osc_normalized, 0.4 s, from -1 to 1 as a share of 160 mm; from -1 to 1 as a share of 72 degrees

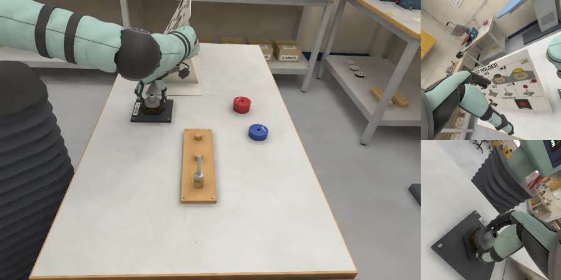R 413 -240 42, 0 0 -100, -80 61 0, 46, tips 12 10 105, 20 69 106, 5 68 106. L 461 -81 332, 0 0 -100, -100 0 0, 81, tips 13 10 103, 18 -89 104, 3 -90 105. Base. Camera 20 -908 525, 54 55 -64, 74 -67 5

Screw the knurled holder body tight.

[-0.004, 0.000, 0.003, 0.001, 0.000, 0.015, 0.29, 0.007, 0.052, -0.006, -0.007, -0.024, -0.006, -0.001, -0.026, -0.008, -0.004, -0.005, 0.001, 0.000, 0.000, 0.000, -1.00, 0.000, 0.000, 0.000, 0.000, 0.000, 0.000, 0.000, 0.000, 0.000, 0.000, 0.000, 0.000]
